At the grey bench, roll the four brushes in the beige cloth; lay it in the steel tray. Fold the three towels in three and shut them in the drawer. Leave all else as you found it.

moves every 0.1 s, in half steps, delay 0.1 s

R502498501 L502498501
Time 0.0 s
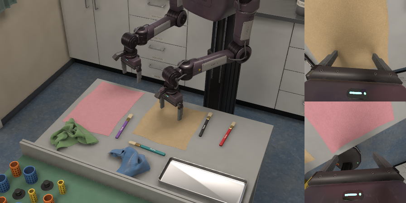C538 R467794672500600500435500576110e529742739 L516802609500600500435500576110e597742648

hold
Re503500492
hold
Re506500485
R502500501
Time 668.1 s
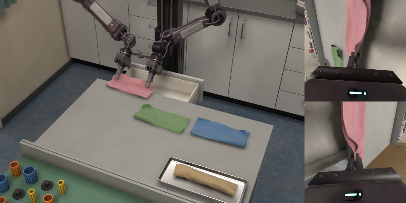C538 R447801680469570436471429436004e402704736 L488801661470569435529572563004e580736731

R517456506517500490500 L518458508518500492500
R525462509518500492500 L525462509518500492500
R533472509517500493500 L531472510516500491500
R535480510515500494500 L537482509514500492500
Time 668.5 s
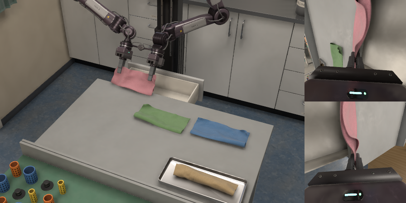C538 R452792681475580446466440427004e395708751 L492792663474579445533561572004e584735731

R541488512515500494500 L541488512515500494500
R545492511514500492500 L545492511515500494500
R545496511510500494500 L546498513512500493500
R543504511510500497500 L545504511510500494500
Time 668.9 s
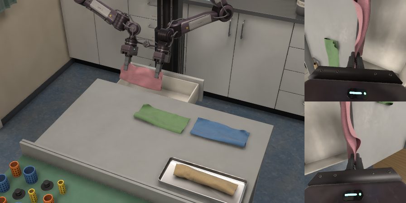C538 R460790683479587455464450421004e402719760 L501790665479586454536551578004e589732734

R543514508507500496500 L543514508510500497500
R542522506507500496500 L541522507508500498500
R534528504507500496500 L532528505505500497500
R526530502505500497500 L526532502505500497500
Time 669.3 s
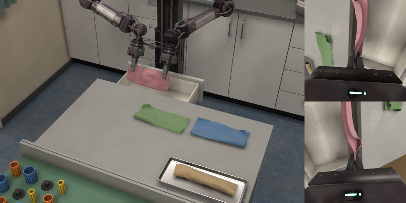C538 R470794685481590460463456419004e410726760 L510793666481589459538545581004e591730742

R518534499503500498500 L517536497
R512540498 L512540498502500499500
R510544497502500499500 L510542497502500499500e484508504
R508544498e510496474 L506544499502500499500
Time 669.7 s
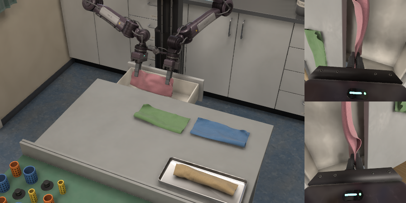C538 R473802684482591462462458418004e414727757 L514802666482590461538543582004e590730745

R507544501501500497500 L504544500
R502542499 L502542499
R499542498502500499500 L498542497502500499500
R494542494 L496542493
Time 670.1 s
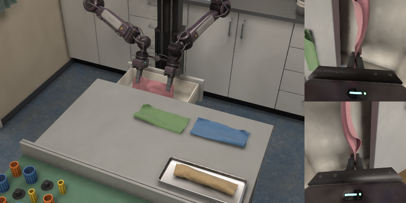C538 R474812683483591463462459417004e416727752 L515812665482591462538542582004e587731744

R494542490 L494540490
R493538488 L494536490
R494522494 L494522494
L497506499
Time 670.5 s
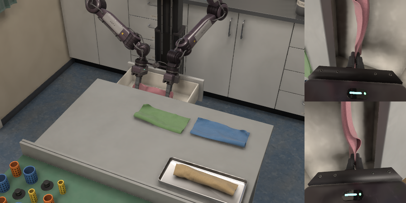C538 R473821681482591463462459417004e420727749 L514821662483591463539541583004e583734741

hold
hold
hold
hold
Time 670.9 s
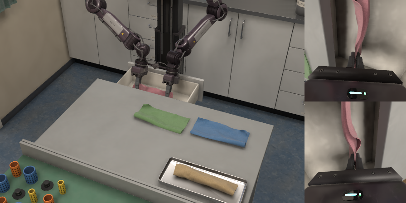C538 R473821681483591463462459417004e420727749 L513821662482591463539541582004e582734741

R500500500
hold
hold
hold
R502510503 L502510503
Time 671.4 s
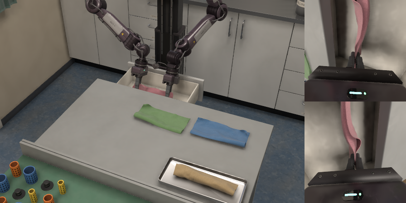C538 R473821681482591463462459417004e420727749 L513821662482591463539541582004e582734740

R502522503498500501500 L503522505498500501500
R501524506 L502524508
R502522508 L503522510
R504520511 L505520513
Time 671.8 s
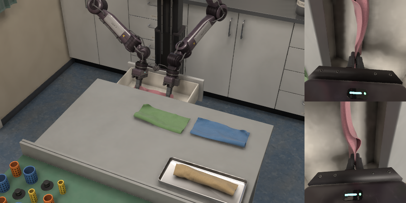C538 R473825681482591462462458418004e421728748 L514825663482591462538542582004e582734740

R507518517 L507518517
R509518520 L507516521502500499500
R510518522502500499500 L509518520
R509516520 L509518520502500499500
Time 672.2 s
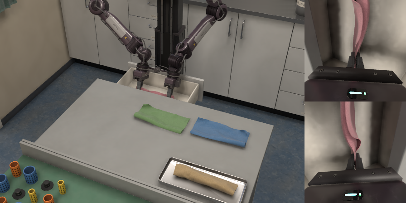C538 R475830685482591462462458417004e423729748 L515829666482591462538542582004e582734741

R507516521502500499500 L509516520502500499500
R507518521503500498500 L509516520503500498500
R509518520503500498500 L509518520503500498500
R508516518503500498500 L506516519503500498500e490502508
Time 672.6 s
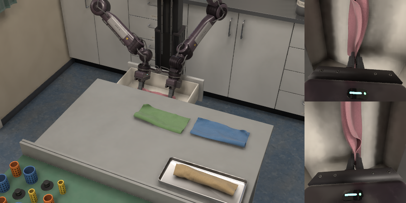C538 R477834689483592464461460417004e425730749 L518834670483592464539540583004e582734742

R508516518505500497500 L506516519505500497500
R509516520505500497500 L509516520
R510516522503500498500 L509516520503500498500
R509516520503500498500 L509516520505500497500
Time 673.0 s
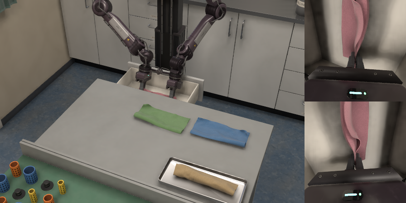C538 R479838693484593467461464416004e427731750 L519837674484593466539537584004e581734743

R508514518503500498500 L506514519
R502508512503500498500 L504508511
R501502506 L501502506502500499500
hold
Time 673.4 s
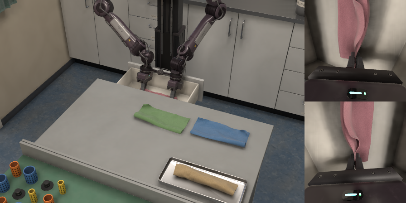C538 R480840695485594469460466415004e429732751 L520840677485594468540535585004e581734744

hold
hold
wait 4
R499498503502500499511 L499496503502500499511
R500496504505500497522 L499496503505498497522
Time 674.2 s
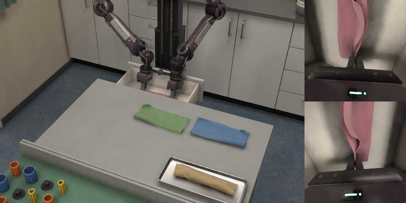C538 R480840696486594469460466415004e429732751 L520840677486594469540534585004e581734744

R501496506507500496500 L502496503508498498500
R501498506507500496532 L503496505508500498532
R501498506507500496500 L502496508507502496500
R502496508507500496534 L502498508507500496535
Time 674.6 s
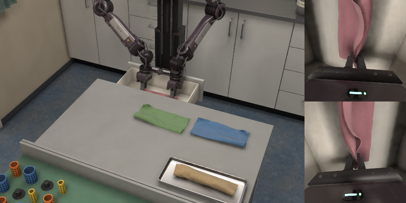C538 R480840696488596474460471413019e429732752 L521839678488596474540529587019e581734744

R504496511507500496500 L503498510507500496500
R504498511507500496514 L504496511507500496514
R504498511505500497500 L505498513507500496500
R505500513506500499508 L506498515508500498508
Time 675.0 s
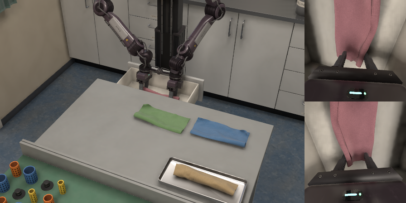C538 R481839698491597479459477412054e428733754 L522839680491597479541523588054e580734744

R506500515508500498500 L506498515506500499500
R508498514507500496500 L506498515505500497500
R504498511 L503500510
L500500504
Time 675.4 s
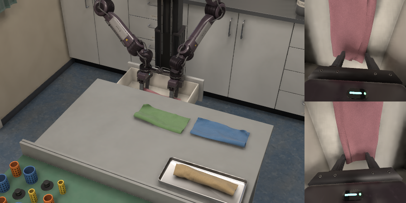C538 R482839701492598484459482411062e429733755 L523839682492598483541518589062e580734744

hold
hold
hold
R503490505502500499503 L501490506502500499503
R505480509e491498500 L503480510503500498500
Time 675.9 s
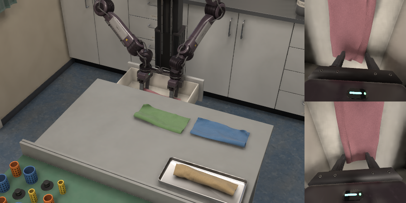C538 R482839701493598484459483411062e429733755 L523839683492598484541518589062e580734744

R501470506 L503470505
R496462500498500501490 L499462498498500501493
R493454492495500503500 L493454492495500503500
R491446489493500504480 L490446490492500502481
